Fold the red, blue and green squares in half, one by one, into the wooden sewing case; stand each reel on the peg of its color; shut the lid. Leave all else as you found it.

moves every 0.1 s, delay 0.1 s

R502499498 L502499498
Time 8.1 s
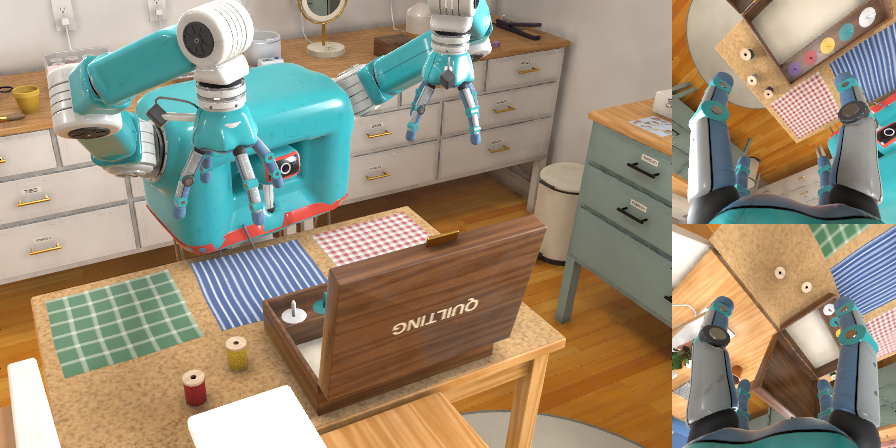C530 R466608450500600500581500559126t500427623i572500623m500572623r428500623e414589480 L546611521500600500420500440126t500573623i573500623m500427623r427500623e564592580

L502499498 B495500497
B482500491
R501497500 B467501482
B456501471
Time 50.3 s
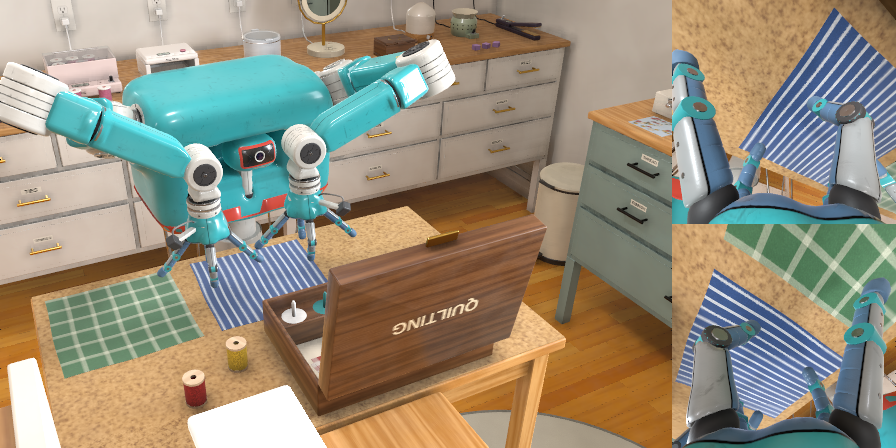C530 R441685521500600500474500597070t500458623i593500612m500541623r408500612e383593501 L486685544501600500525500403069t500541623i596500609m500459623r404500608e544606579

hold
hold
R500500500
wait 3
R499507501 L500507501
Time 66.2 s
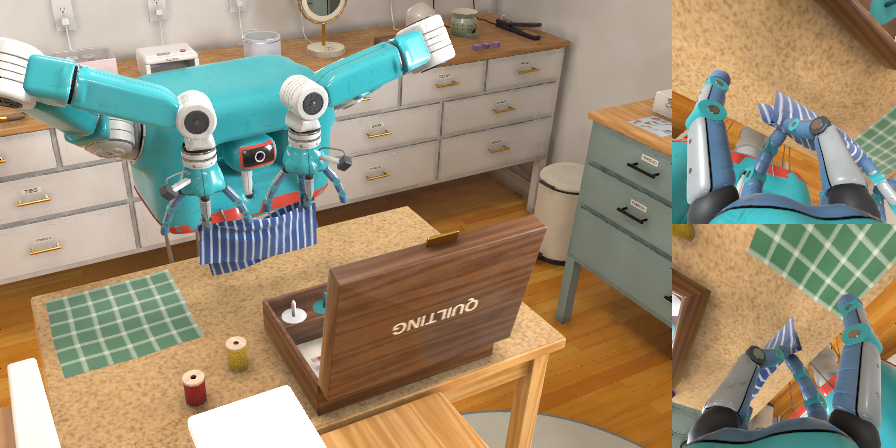C530 R441659521500600501474499597000t500498621i576500622m500512621r425500622e374585508 L486658543500600501525501403000t500508621i575500622m500494619r425500622e544595585

R514463489498500499500 L514463489498500499500
R523474483497500499500 L523474482497500499500
R530484477497500499500 L529484478497499498500t500492495m500510494
R533493474497500499500 L533493475497499498500
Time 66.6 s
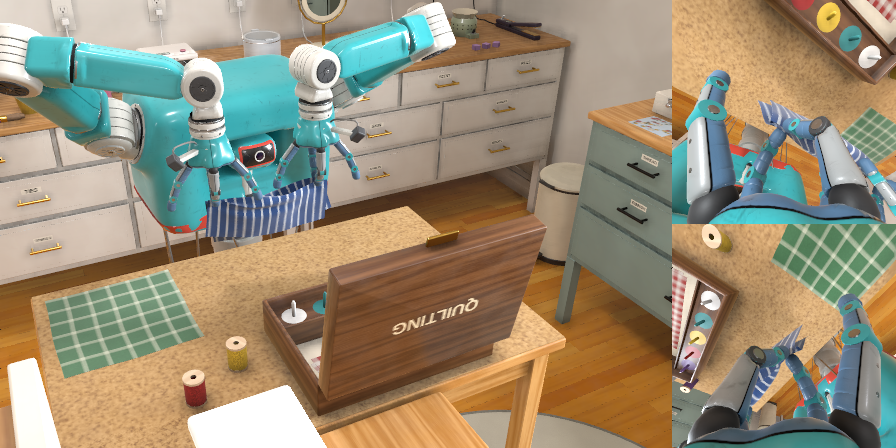C530 R448645515501600498474502597000t500498621i576500622m500512621r425500622e376581511 L493645538501600498526498403000t500508621i575500622m500495619r425500622e544590589

R534499473496499498500 L533498474496500498500
R534501474496499498500e530503497 L533501474496500498500
R533501474496499498500e530503498 L533501475496499498500
R533500474496500498500 L533501475496499498500
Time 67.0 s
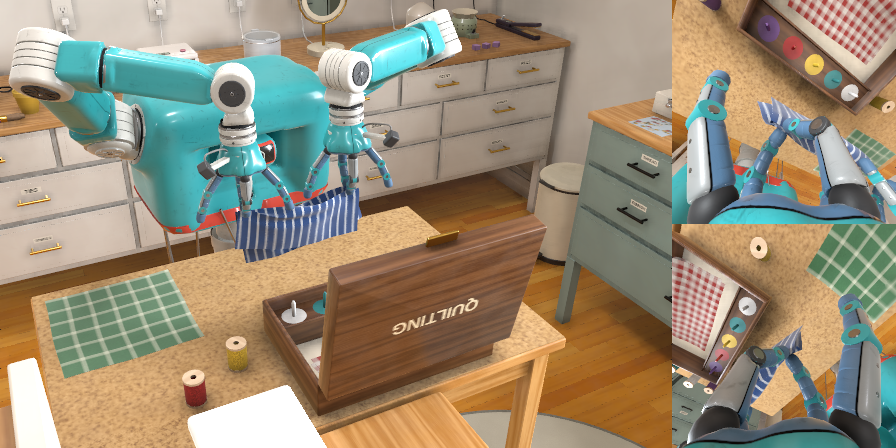C530 R463645504503600493473507596000t500498621i576500622m500512621r425500622e389582509 L508644526504600493527492404000t500508621i575500622m500495619r425500622e548593589

R533500474496500498500 L532500474496499498500
R533501474496499498500 L532500474496500498500
R533501474496499497500 L533501475496500498500
R534501474496500497500 L533501475496499498500
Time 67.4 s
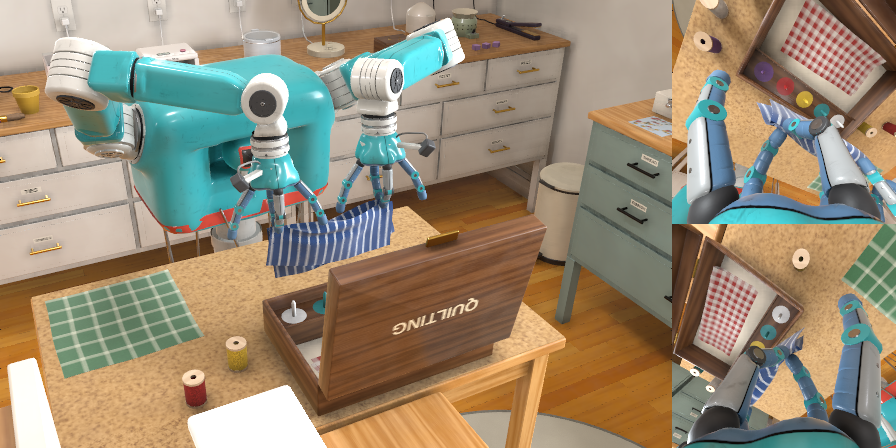C530 R478646492505599488472513595000t500498621i576500622m500512621r425500622e402586508 L523645515506599488527486405000t500508621i575500622m500495619r425500622e549597588

R532500475496500498500 L531500476496499498500
R527500479497499498500 L526500480497500498500
R519500485497499498500 L519499485497500498500
R509499492498500499500 L509498493
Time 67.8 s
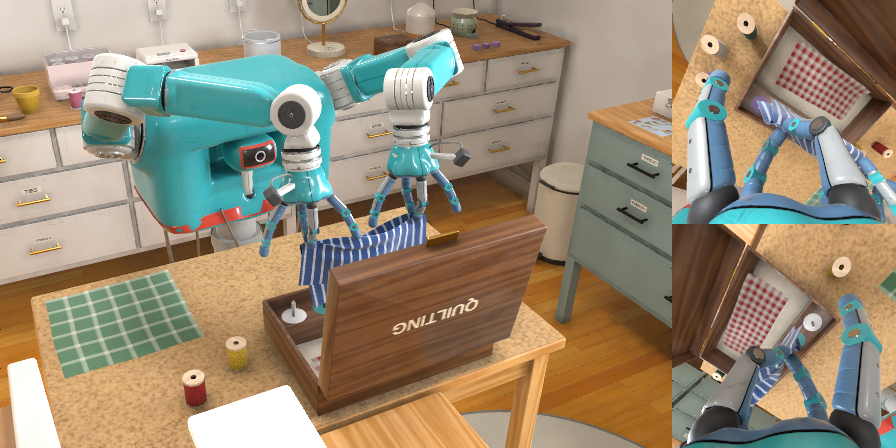C530 R491647481508598484472518594000t500498621i576500622m500512621r425500622e415592508 L536646505509598483527482406000t500508621i575500622m500495619r425500622e548601584

L502498499
R500498501
hold
hold
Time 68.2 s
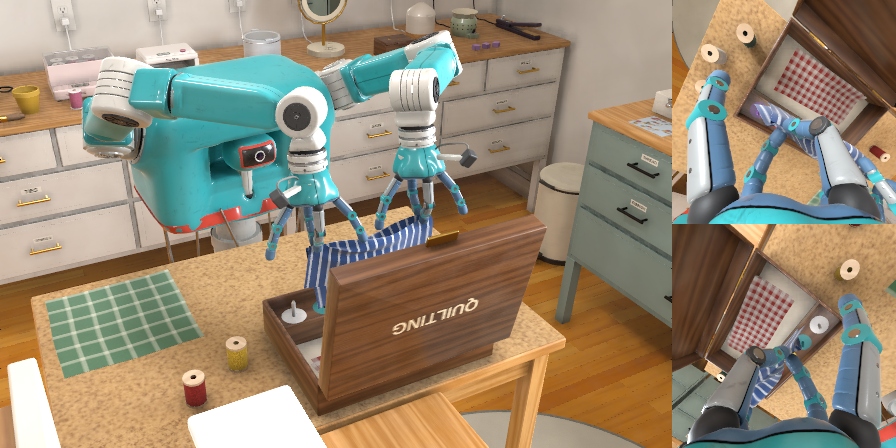C530 R493647480509598482472519594000t500498621i576500622m500512621r425500622e418593509 L537645504509598482528480406000t500508621i575500622m500495619r425500622e548602584

hold
hold
hold
hold
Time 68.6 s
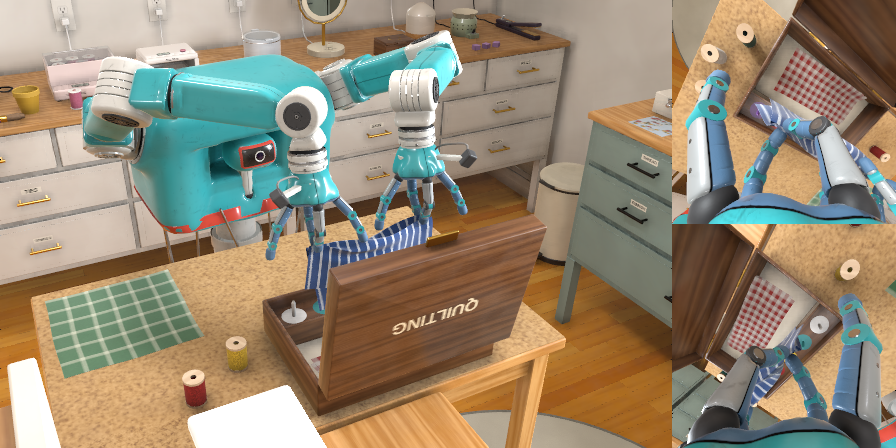C530 R493647480509598482472519594000t500498621i576500622m500512621r425500622e418593509 L537645504509598482528480406000t500508621i575500622m500495619r425500622e548602584

hold
hold
hold
hold
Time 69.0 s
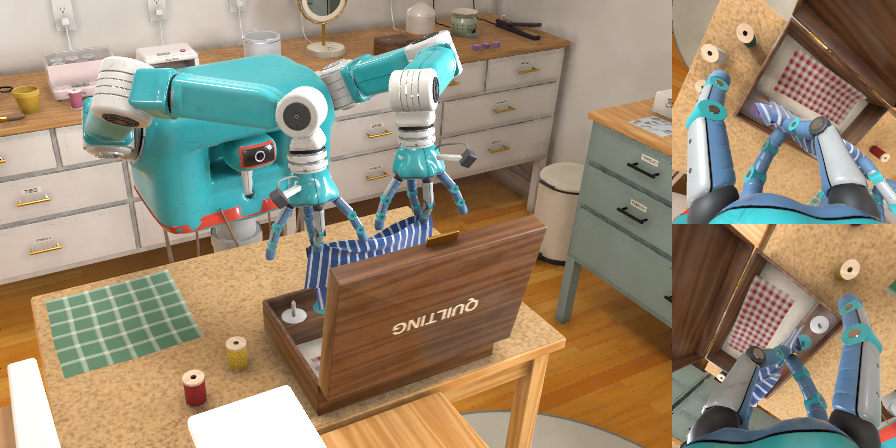C530 R493647480509598482472519594000t500498621i576500622m500512621r425500622e418593509 L537645504509598482528480406000t500508621i575500622m500495619r425500622e548602584

R499509501499499500500 L500510501
R500521501498498501500 L500521500500501499500e503505500
R500528500498497501500 L500528500500501498500e504508499
R501529500498497501500 L499529500499501497500
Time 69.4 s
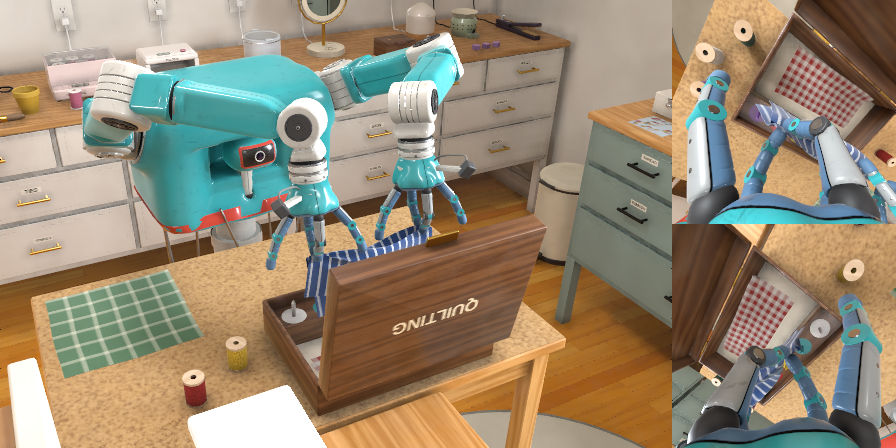C530 R493653480508598481470521593000t500498621i576500622m500512621r425500622e418594508 L537652504510598482527480406000t500508621i575500622m500495619r425500622e549603584

R500530500498497501500 L500530500499501497500
R501530499497497501500 L501529499499502498500
R502528495496497501500 L502528495498502497500
R504526492495497500500 L504526491496501496500
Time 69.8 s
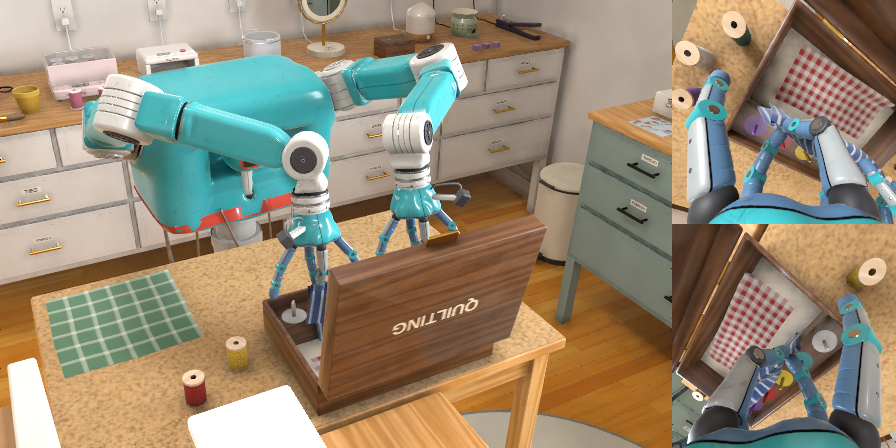C530 R493666479508597477466524591000t500498621i576500622m500512621r425500622e419599506 L538665503514597481524478405000t500508621i575500622m500495619r425500622e551608583

R506523489494497499500e510511499 L505523488495501496500
R507520487493497499500e510509501 L506521487495502496500
R508519486493497500500 L507519486495502495500
R508518485493498499500 L507517485495501495500
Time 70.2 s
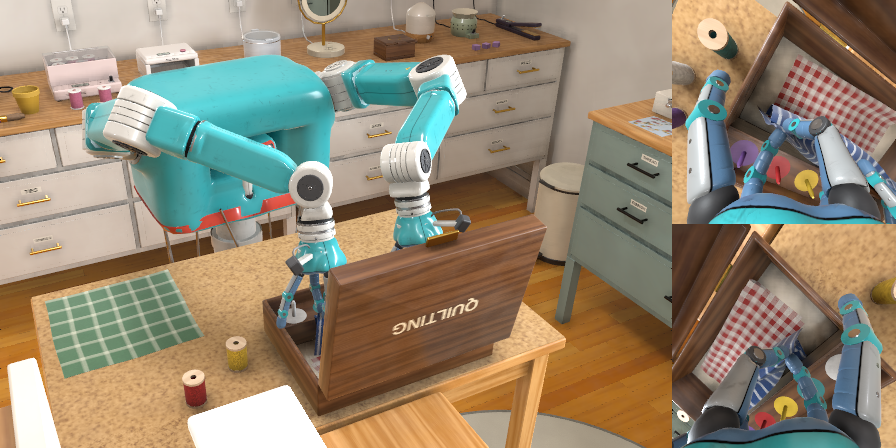C530 R496677473509595469462532587000t500498621i576500622m500512621r425500622e423604506 L541676497519595474520470407000t500508621i575500622m500495619r425500622e550614580

R508515484493498499500 L508514483495501495500
R507512484493498499500 L508512483495501496500
R508509484494498499500 L508509484495501496500
R508508484494498499500t500507495m500489494 L508508484495501496500
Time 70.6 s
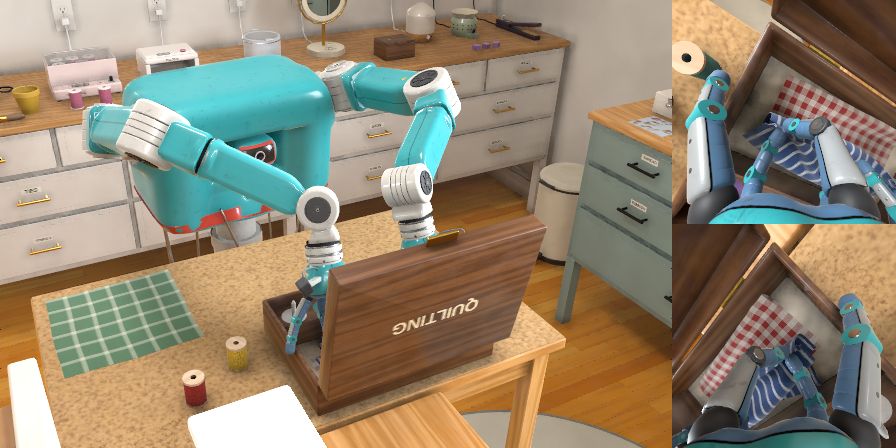C530 R499683466511591460460541582000t500498621i576500621m500512621r425500622e428610506 L544682489525591467517463409000t500508621i575500622m500495619r425500622e548619577

R508507484494498498500t500504498i498500501m500495498 L507507485495501497500
R507506487495499498500t500503499i499500501m500496499r499500500 L506505487496501497500
R505503493i499500500r498500499 L504502492
Rt500505497i498500501m500494497
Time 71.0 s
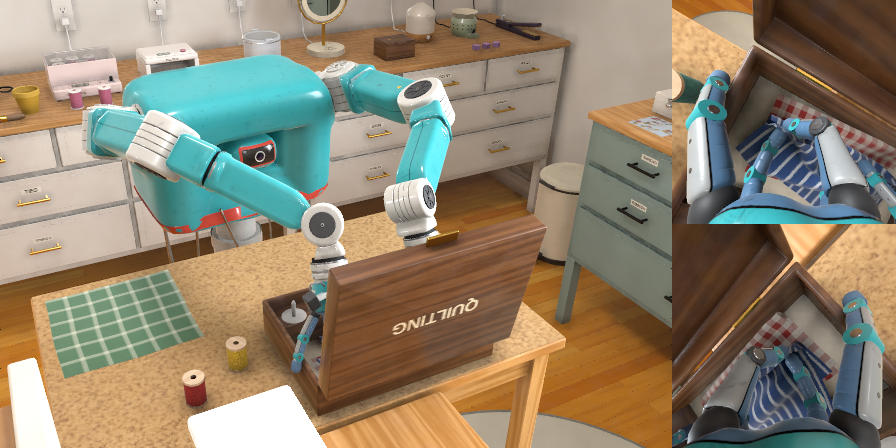C530 R503686459513588454459547578000t500498622i580500620m500512621r424500622e431615506 L548685483529588462513457411000t500508621i576500622m500495619r425500622e545623574

Rt500506496i496500502m500492496r500500499 Lt500495498m500505498
R500499501t500508495m500490495r501500500 Lt500498499m500500501
Rt500509495m500488494 Li501500499m500501500r498500500
Rt500510494i495500503m500487493 Li502500499r497500499
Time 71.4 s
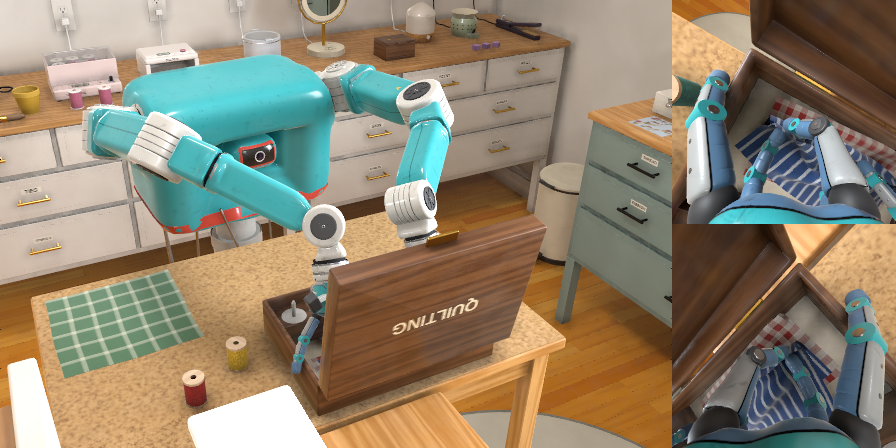C530 R503687459514588454459548578000t500498622i581500619m500512621r424500621e431615506 L548685483529588462513456411000t500508621i576500622m500494620r425500622e544624573

Rt500511493m500486492 Li503500499r497500499
Rt500509494i496500502m500487493r499500500 Lt500498499i503500499r497500499
Rt500500497i503500499m500494496r493500497 Lt500503500i508500496m500496501r492500496
Rt500487500i508500495m500504500r485500491 Lt500510502i513500492m500489503r488500492
Rt500483501i508500495m500509502r485500491 Lt500512502i513500491m500486503r489500493
Rt500483502i507500494m500511503r489500492 Li510500492r490500492
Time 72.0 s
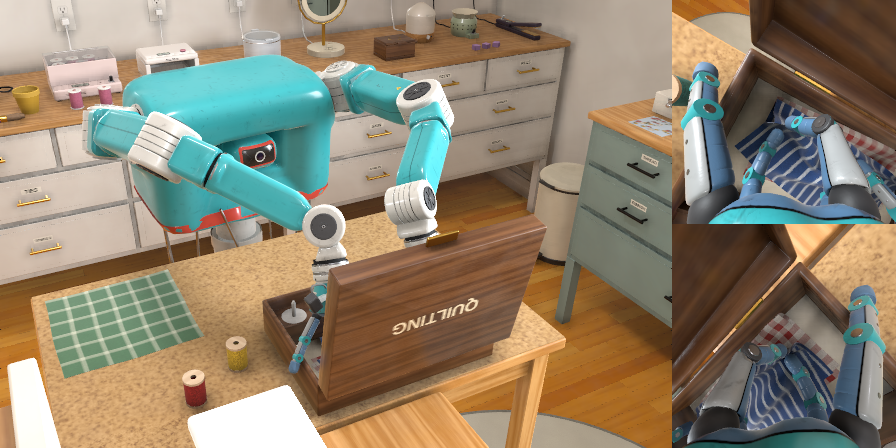C530 R503687459514588454459547578007t500491621i587500616m500512620r415500617e431615506 L548685483529588462513456411012t500514622i587500616m500488622r414500616e544624573

Rt500491501i509500493r492500494 Li507500494r492500494
Rm500503501 Lt500502500
hold
Lr498500498
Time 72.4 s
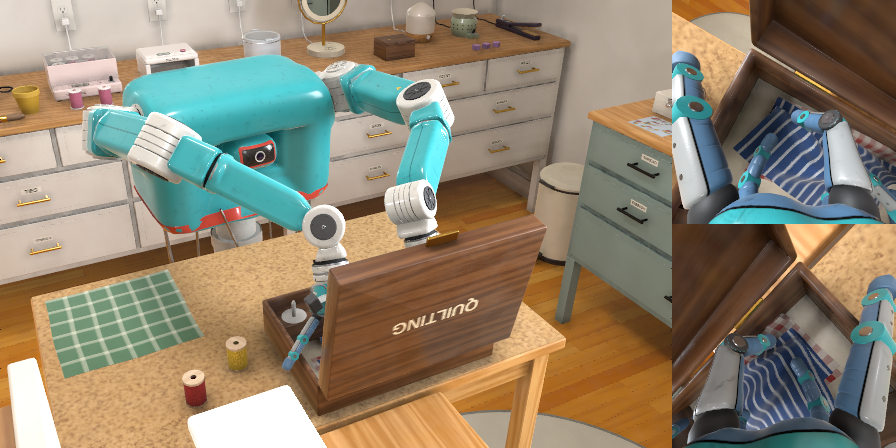C530 R503687459514588454459547578028t500479623i596500609m500521623r405500610e431615506 L548685483529588462513456411027t500520623i595500609m500480623r405500610e544624573

hold
hold
R498487503503501500500 L498488503501500502500r498500498
R496474506507502499500 L497475507504499505500
R493462512510504499500 L495462513506499507500
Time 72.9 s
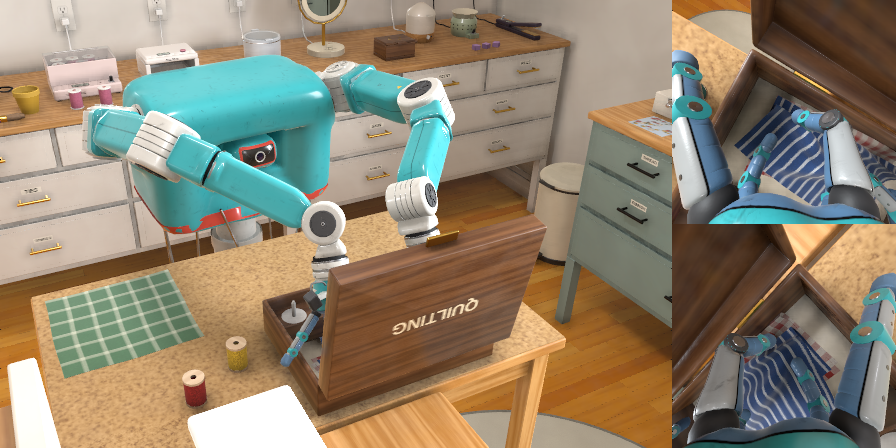C530 R503684460514589457460545580028t500479623i597500608m500521623r404500609e431615506 L547682483527589463514458410028t500521623i596500609m500480623r406500610e544623574

R489457518511505499500 L492457519507498509500
R486457525511505500500 L488458525507498509500
R484461530511505501500 L486460531507497507500
R483464532510505501500 L485463533507497506500
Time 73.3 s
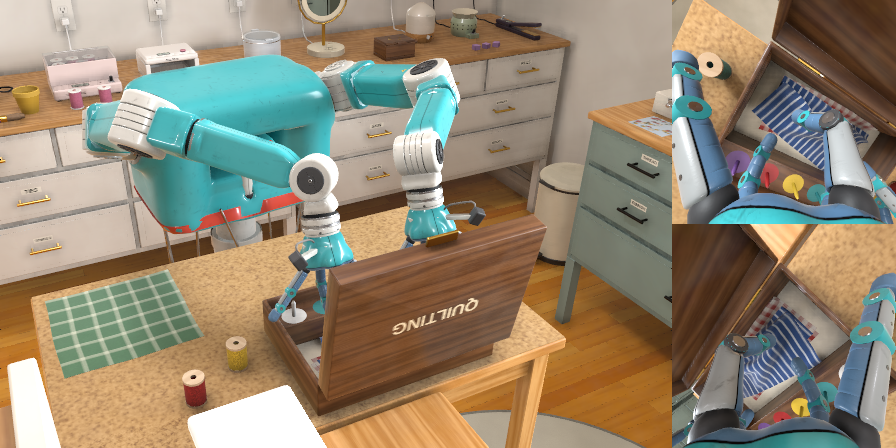C530 R498667469512595470466532589028t500479623i597500608m500521623r404500609e424605506 L543666492517595472521469407028t500521623i596500609m500480623r406500610e547614578

R483466531508505501500 L485466532507497506500
R486473525507504501500 L487473526505498505500
R491480518505503501500 L491481519504498503500
R495489510 L496490510
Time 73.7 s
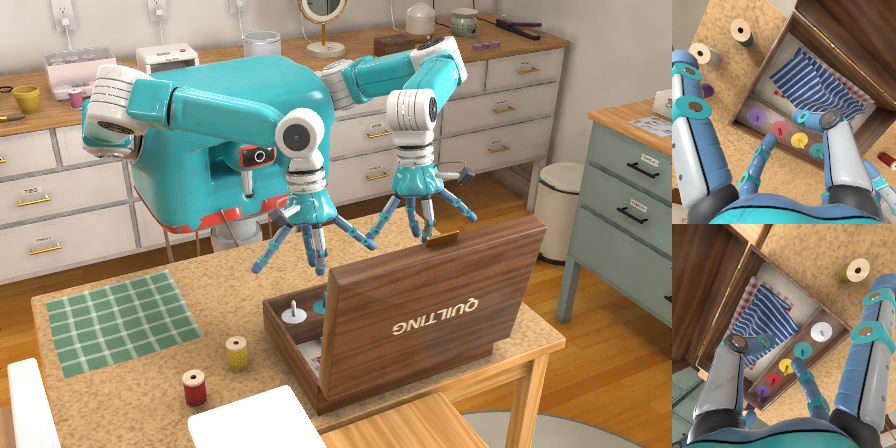C530 R492654481509598481472521594028t500479623i597500608m500521623r404500609e417595507 L537653505510598481527478406028t500521623i596500609m500480623r406500610e551605584

R498496504501500500500
hold
hold
B500500495
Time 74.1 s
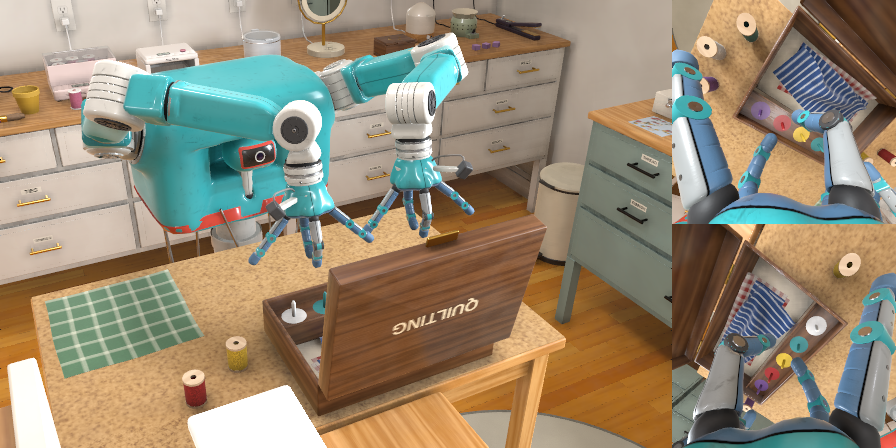C530 R491653482509598482472520594028t500479623i597500608m500521623r404500609e416594507 L537652506510598482528480406028t500521623i596500609m500480623r406500610e551604585

B501500482
B503500463
R498498500 L497498500 B504499449
R498499499 L498499499 B504497446
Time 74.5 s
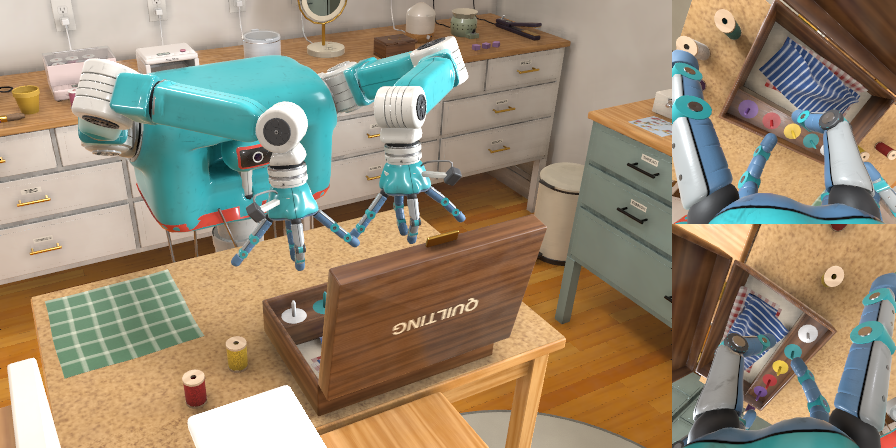C530 R482653479508598481480520596028t500479623i597500608m500521623r404500609e411594508 L529652499508598481521480404028t500521623i596500609m500480623r406500610e550604579

B504495450
B503492461
B502490477
hold
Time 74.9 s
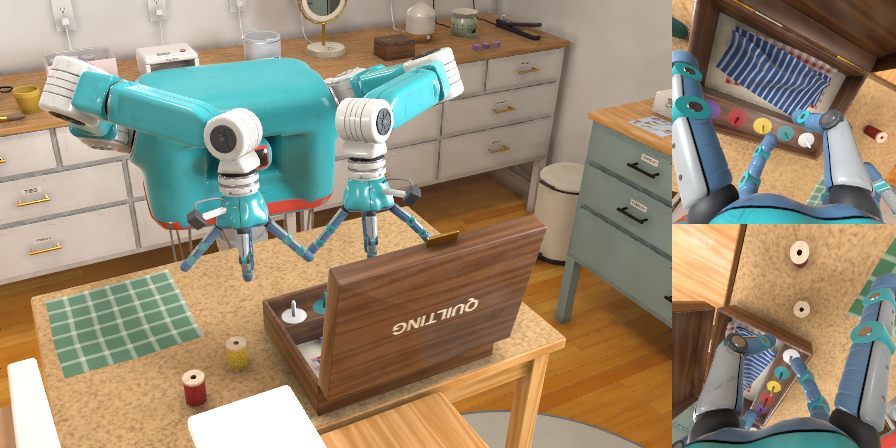C530 R465653472505598481493519598028t500479623i597500608m500521623r404500609e397594513 L514652486506598481507480402028t500521623i596500609m500480623r406500610e546604561

R501498502 L501498503
hold
hold
L500499500
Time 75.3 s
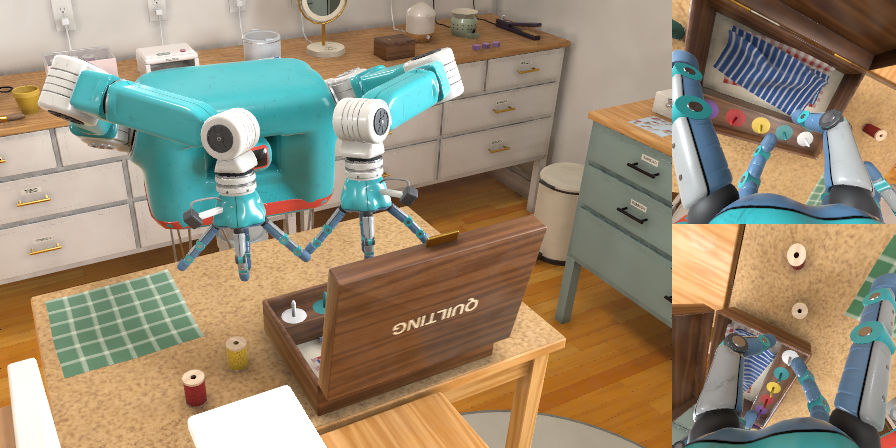C530 R464653473505598481493520598028t500479623i597500608m500521623r404500609e397594513 L514652486506598480507480402028t500521623i596500609m500480623r406500610e546604560

hold
R500498502
hold
hold
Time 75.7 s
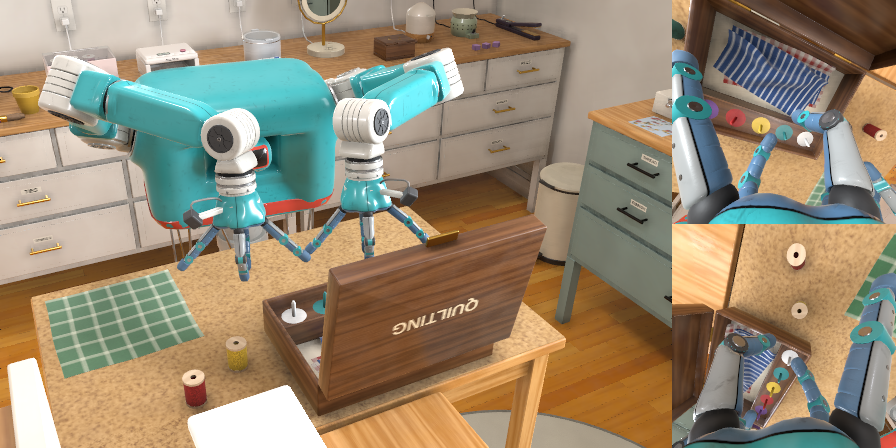C530 R464653473505598481493520598028t500479623i597500608m500521623r404500609e396594514 L514652486506598481507480402028t500521623i596500609m500480623r406500610e545604560

hold
R496498508t500492500m500508500 L501511496501497500500t500504500m500496500 B500500500
R494498513t500484500m500516500 L503524490502493501500
R495498510t500481500m500520500 L504534487503491501500m500496500
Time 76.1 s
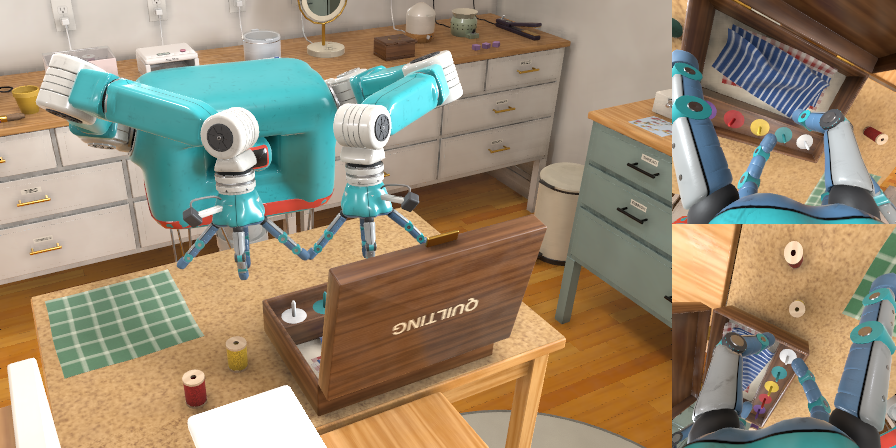C530 R463653475505598481493520598036t500475623i597500608m500524623r404500609e396593514 L514656485506598482510481402031t500523623i596500609m500478623r406500610e545605560

L507538484504489501500
L507541483504489501500
R499499501 L505540484503489501500
L504536488502491501500
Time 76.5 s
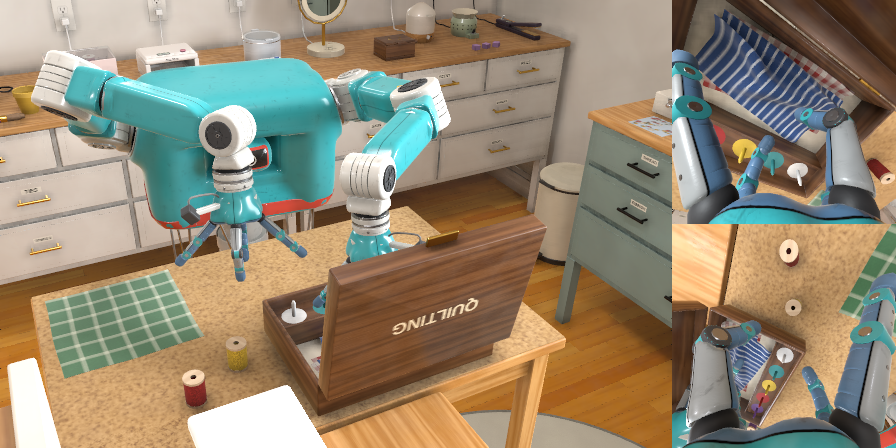C530 R463653476505598481494520598069t500459623i597500608m500541623r404500609e394592514 L517672478506599489525487404036t500525623i596500609m500475623r406500610e539615553

L503532493501494501500
L502526497501497500500
L500521499
L499517500
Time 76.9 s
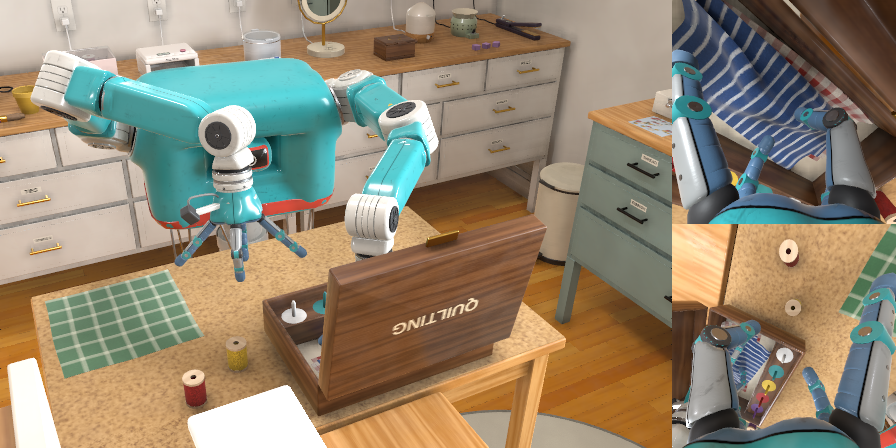C530 R463653476505598481493520598070t500458623i597500608m500542623r404500609e394592514 L519686475506599492533490406036t500525623i596500609m500475623r406500610e534625549

L499515501
L500508501
hold
hold
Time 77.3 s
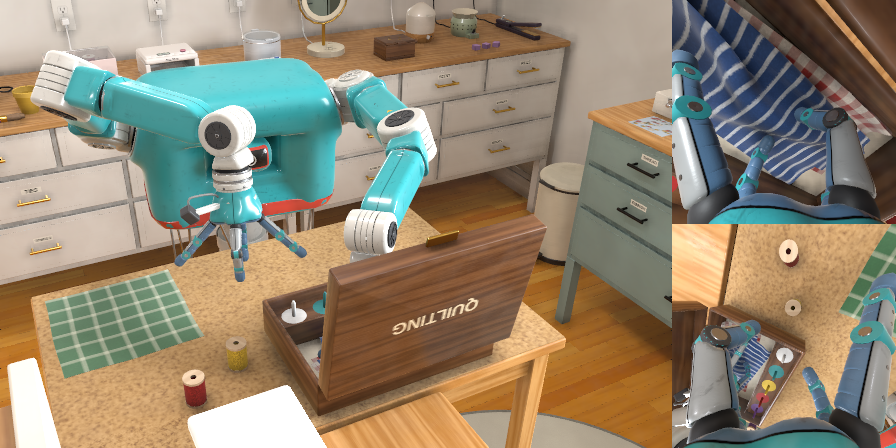C530 R462653476505598481493520598070t500458623i597500608m500542623r404500609e394592514 L518692475506599492533490406036t500525623i596500609m500475623r406500610e534629549

hold
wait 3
L500498501
hold
hold
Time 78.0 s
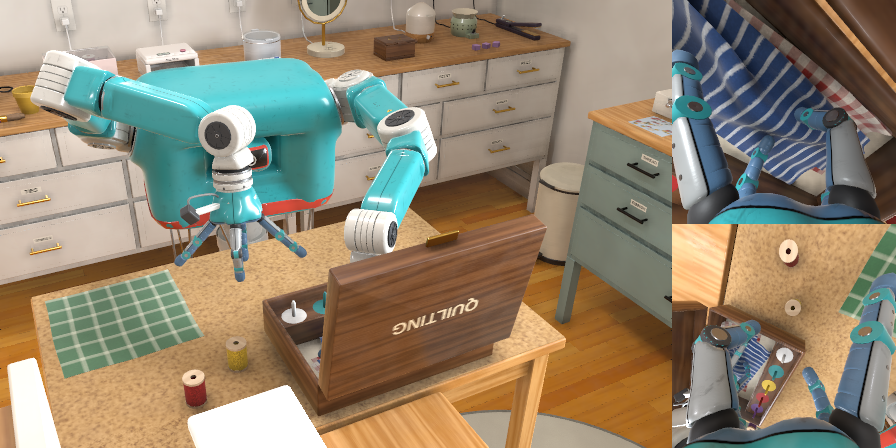C530 R462653476505598481493520598070t500458623i597500608m500542623r404500609e394592514 L518692475506599492533490406036t500525623i596500609m500475623r406500610e534629549

L500499501t500495500m500505500r498500498
L500500501
Lt500495500m500505500
Lt500495500m500505500
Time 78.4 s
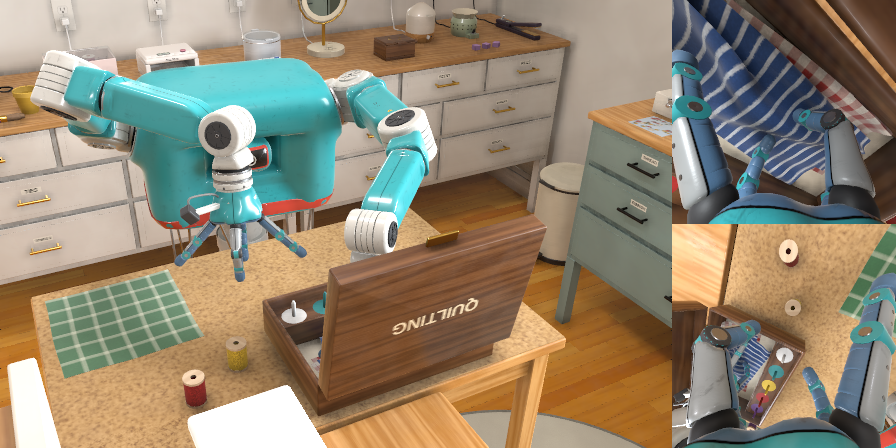C530 R463653476505598481493520598070t500458623i597500608m500542623r404500609e394592514 L518692475506599492533490406030t500521623i596500609m500478623r406500610e534629549

Lt500495500m500505500
Lt500495500m500505500
Lt500495500m500505500
Lt500495500m500505500
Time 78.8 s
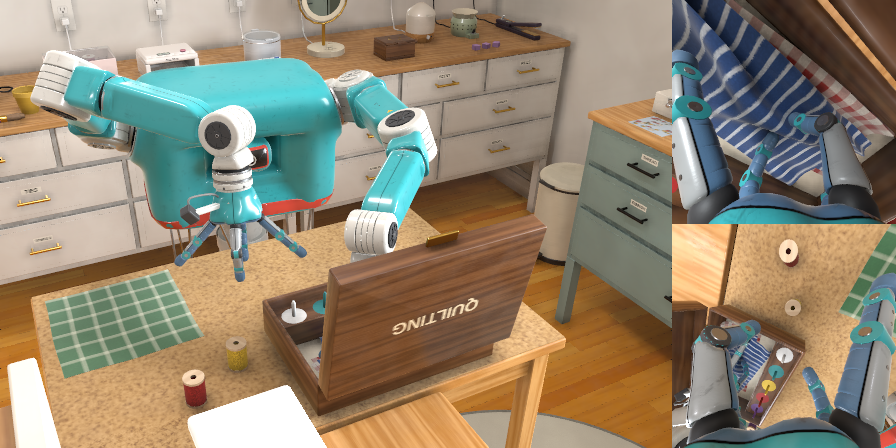C530 R463653476505598481493520598070t500458623i597500608m500542623r404500609e394592514 L518692475506599492533490406018t500515623i596500609m500483623r406500611e534629549

Lt500495500m500505500
Lt500495500m500506500
Lt500495500m500506500
Lt500495500m500506500
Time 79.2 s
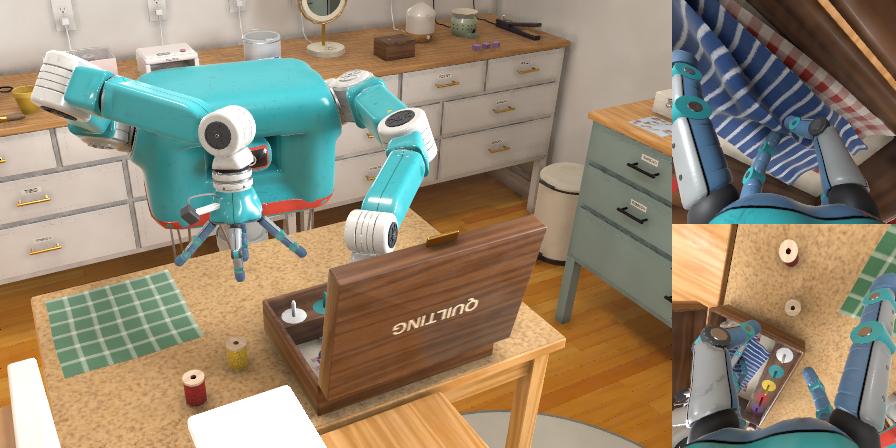C530 R463653476505598481493520598070t500458623i597500608m500542623r404500609e394592514 L518692475506599492533490406007t500509623i596500609m500489624r406500611e534629549

Lt500495500m500506500
Lt500494500m500508502
Lt500493499m500509500
Lt500495498m500510497
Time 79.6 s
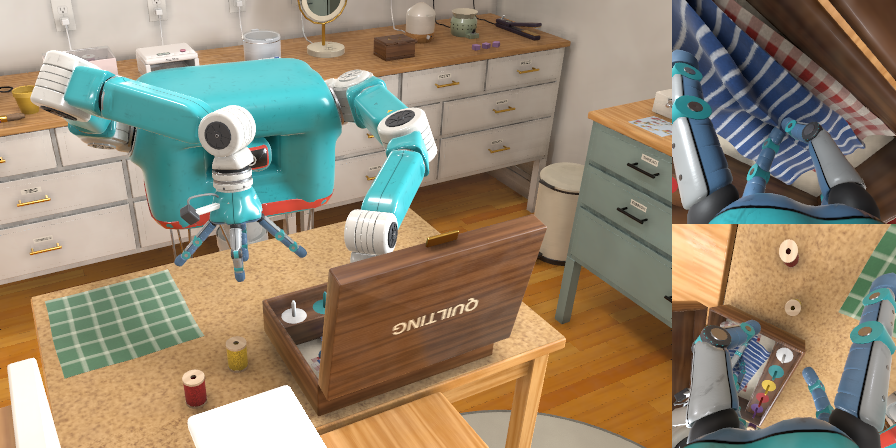C530 R463653476505598481493520598070t500458623i597500608m500542623r404500609e394592514 L518692475506599492533490406000t500506625i596500609m500493627r406500611e534629549

Lt500490494i498500502m500517492r499500499
Lt500485491i496500503m500522489r502500502
Lt500483491i495500504m500523488r505500504
Li495500504r506500505
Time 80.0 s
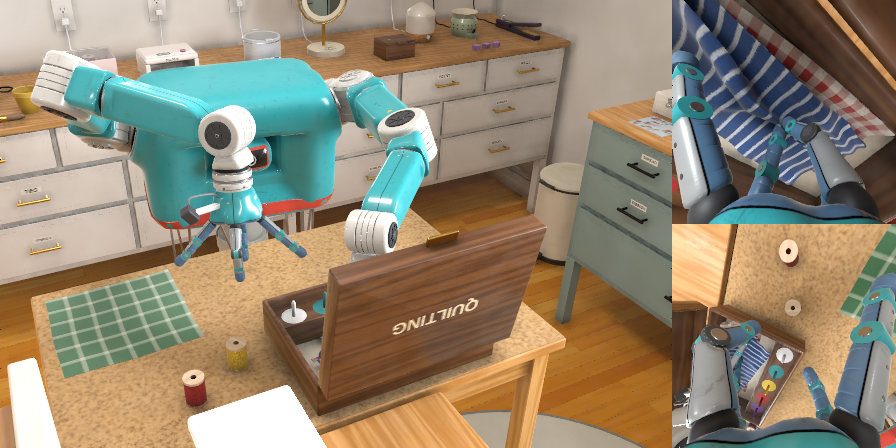C530 R463653476505598481493520598070t500458623i597500608m500542623r404500609e394592514 L518692475506599492533490406000t500507626i594500610m500495627r407500611e534629549

Li495500504r506500504
Li495500504r505500503
Li494500504r504500503
Li494500504r506500503
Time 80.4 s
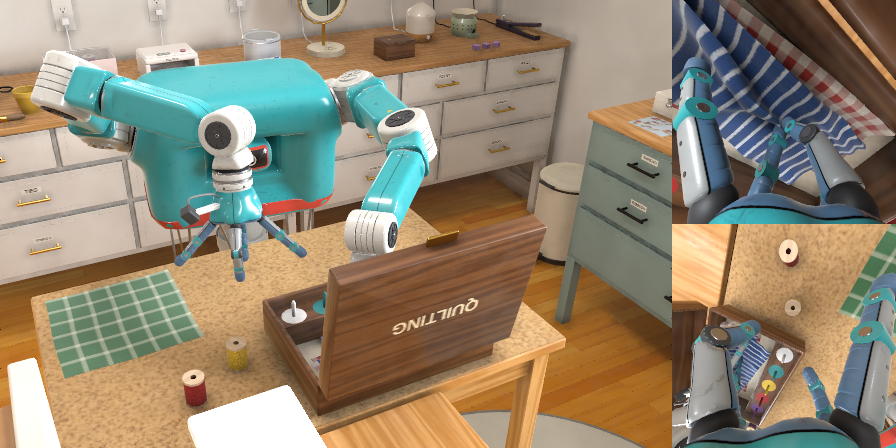C530 R463653476505598481493520598070t500458623i597500608m500542623r404500609e394592514 L518692475506599492533490406000t500506626i588500615m500495627r414500617e534629549

Li494500503r505500503
Li494500503r503500501
Li494500503r503500502
Li495500503r503500502
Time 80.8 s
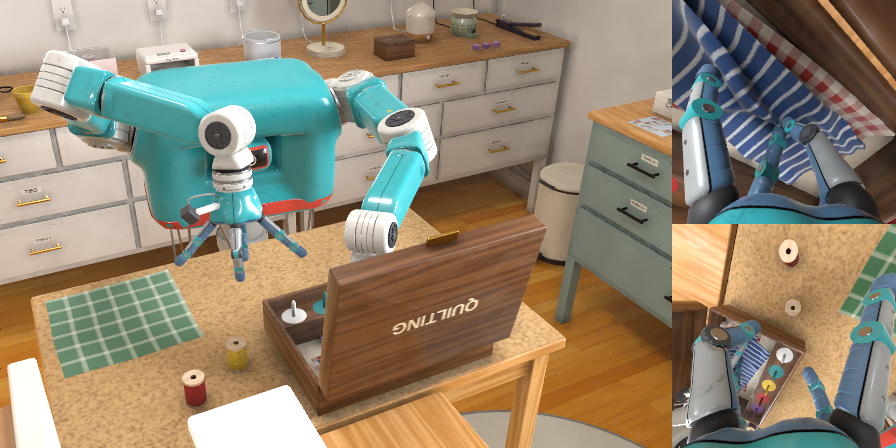C530 R463653476505598481493520598070t500458623i597500608m500542623r404500609e394592514 L518692475506599492533490406000t500506626i581500619m500495627r419500620e534629549

Li496500502r504500502
Lr501500500
Li498500501
Lr501500500
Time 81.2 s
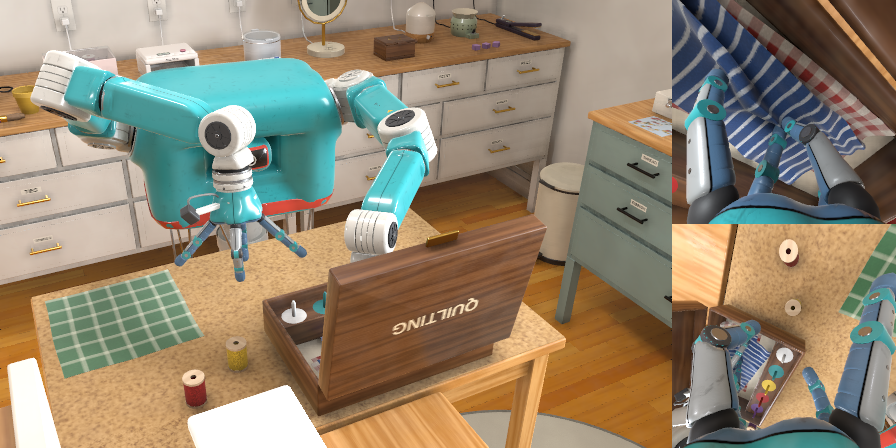C530 R463653476505598481493520598070t500458623i597500608m500542623r404500609e394592514 L518692475506599492533490406000t500506626i576500621m500495627r423500621e534629549

Lr502500501
hold
Lr502500501
hold
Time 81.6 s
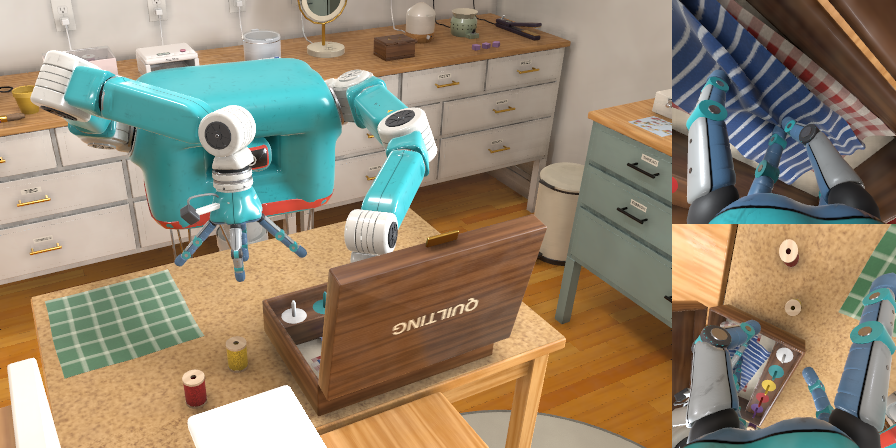C530 R463653476505598481493520598070t500458623i597500608m500542623r404500609e394592514 L519692475506599492533490406000t500506626i575500622m500495627r424500622e534629549

hold
hold
hold
hold
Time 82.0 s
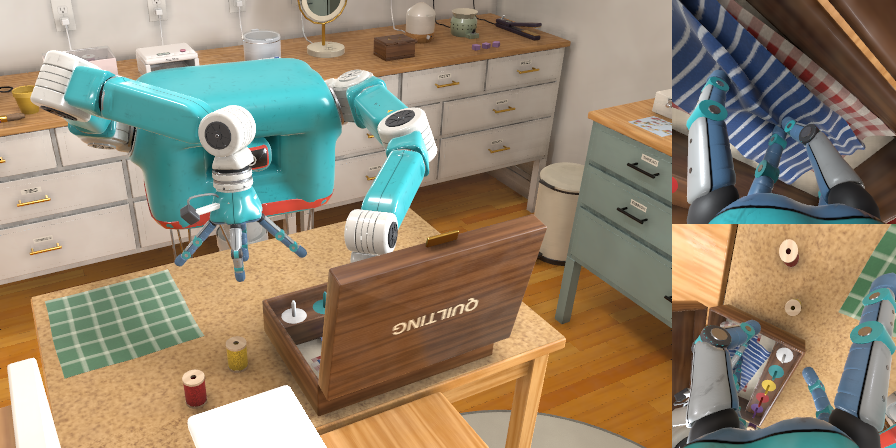C530 R463653476505598481493520598070t500458623i597500608m500542623r404500609e394592514 L519692475506599492533490406000t500506626i575500622m500495627r425500622e534629549

hold
hold
hold
L500497500499499500500
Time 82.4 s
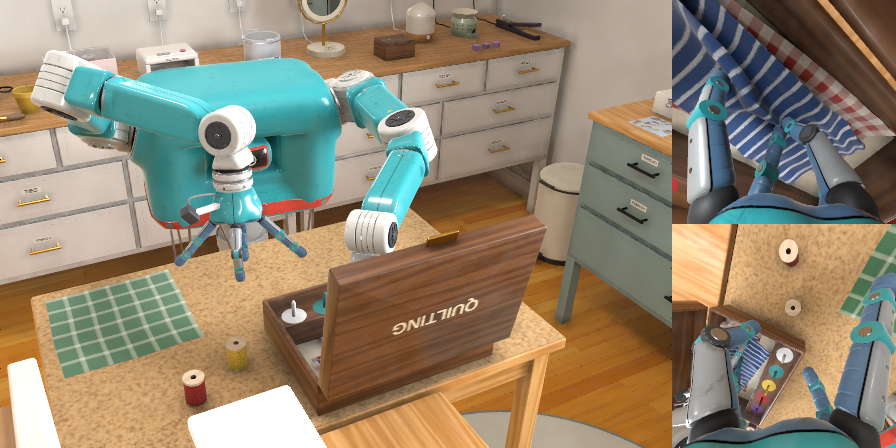C530 R463653476505598481493520598070t500458623i597500608m500542623r404500609e394592514 L519692475506599492533490406000t500506626i575500622m500495627r425500622e534629549

L500495499498499499500
L500493499498499499500
L499493499498499499500
L500494499497498499500
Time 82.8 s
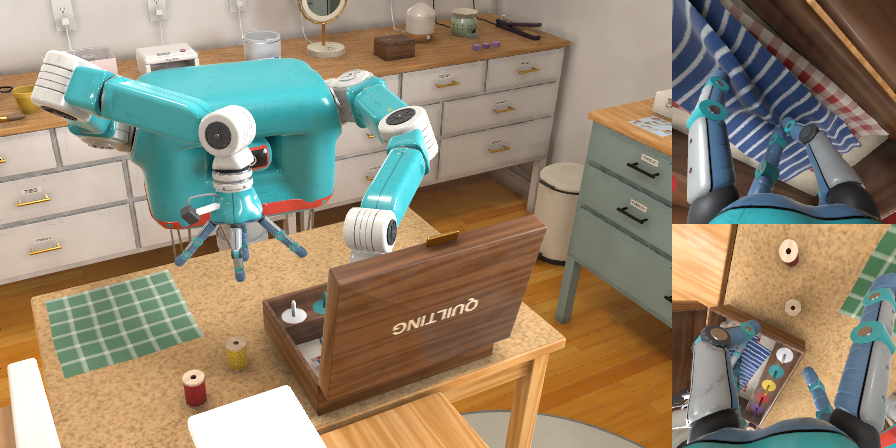C530 R463653476505598481493520598070t500458623i597500608m500542623r404500609e394592514 L519691474507599490534488407000t500506626i575500622m500495627r425500622e534628549

L500494499
L500495499498499500500
L499496498498499500500
L500497498498499499500
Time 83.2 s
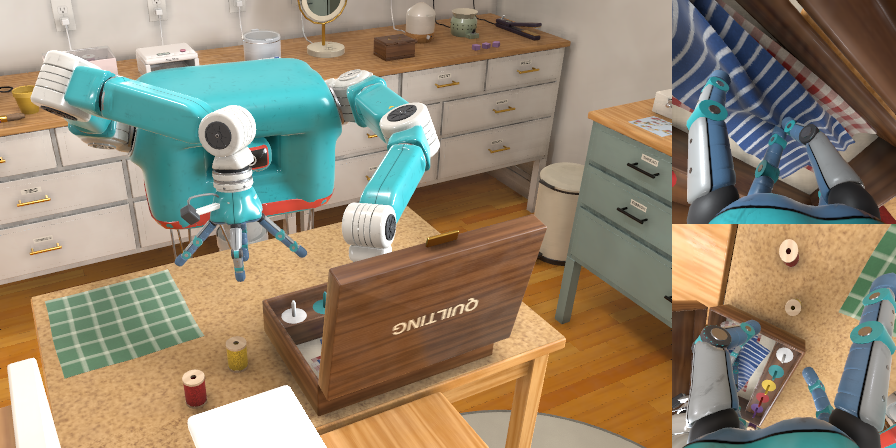C530 R463653476505598481493520598070t500458623i597500608m500542623r404500609e394592514 L519689474508599487536485408000t500506626i575500622m500495627r425500622e535627550

L500497499497498499500
L499497499
L499497499498499499500
L499498499498499499500
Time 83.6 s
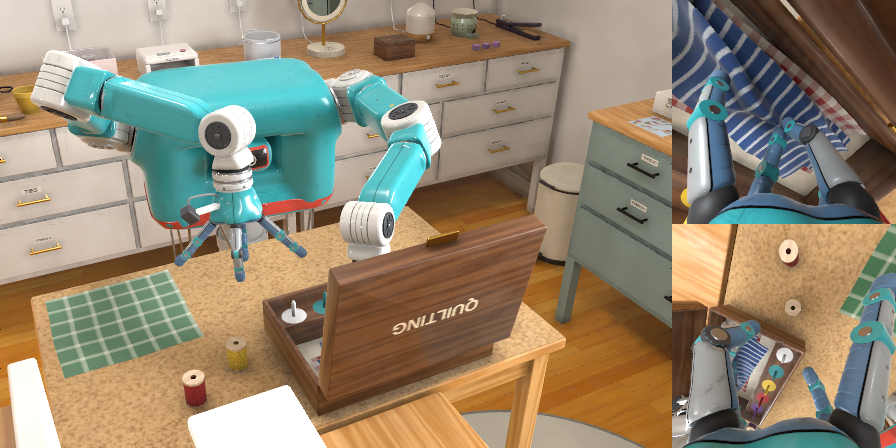C530 R463653476505598481493520598070t500458623i597500608m500542623r404500609e394592514 L519688472510598484538481409000t500506626i575500622m500495627r425500622e535626550

L500498499497499499500
L500498498497499500500
L500498498498498500500
L499498499498498499500
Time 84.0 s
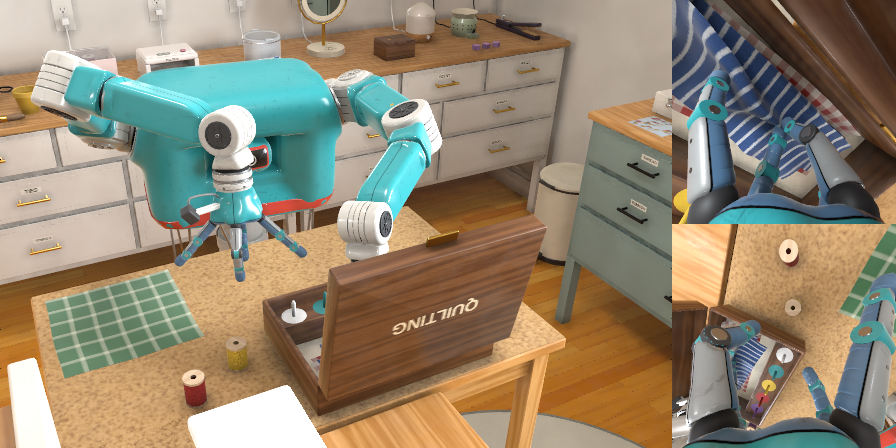C530 R463653476505598481493520598070t500458623i597500608m500542623r404500609e394592514 L519688471511597480539477411000t500506626i575500622m500495627r425500622e536625550

L499498499498499499500
L500498499498499499500
L500498498498499499500
L499498498497499499500
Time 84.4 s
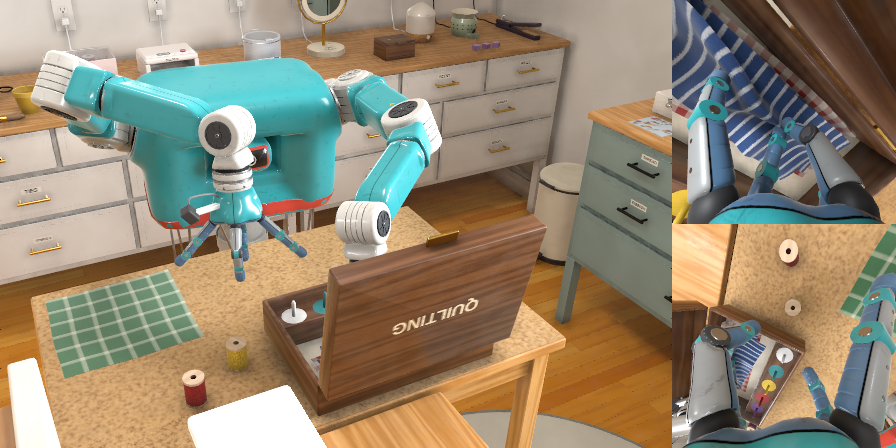C530 R463653476505598481493520598070t500458623i597500608m500542623r404500609e394592514 L519688470513597478541475412000t500506626i575500622m500495627r425500622e536625550

L500497498497498500500
L500497499498498500500
L499498499498499499500
L499498499498499499500
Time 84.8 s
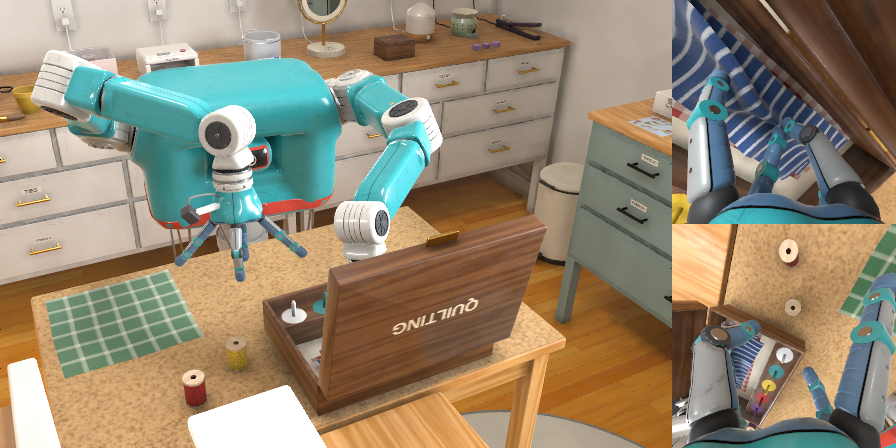C530 R463653476505598481493520598070t500458623i597500608m500542623r404500609e394592514 L519687469514596475543471414000t500506626i575500622m500495627r425500622e536625550

L500497498498499499500
L500497498497499500500
L499498499497499500500
L500498499498499499500
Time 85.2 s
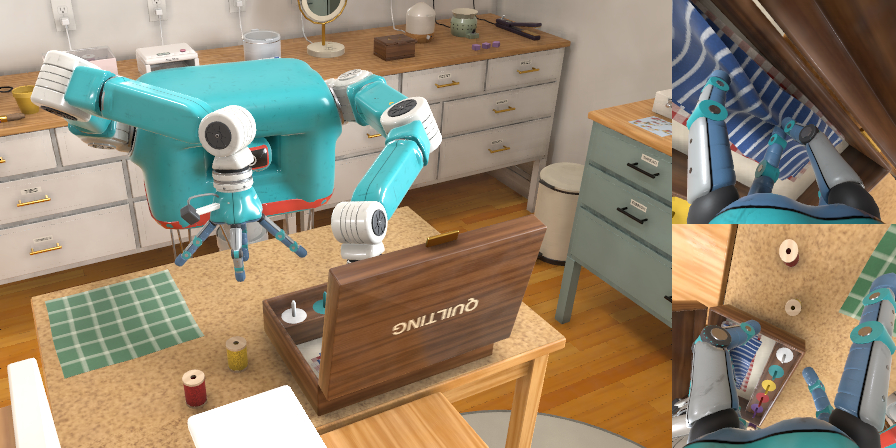C530 R463653476505598481493520598070t500458623i597500608m500542623r404500609e394592514 L519687468515595472543468416000t500506626i575500622m500495627r425500622e536624550

L499498499498499499500
L499498498498498499500t500484491
L500498499498498499500
L500498499498499499500
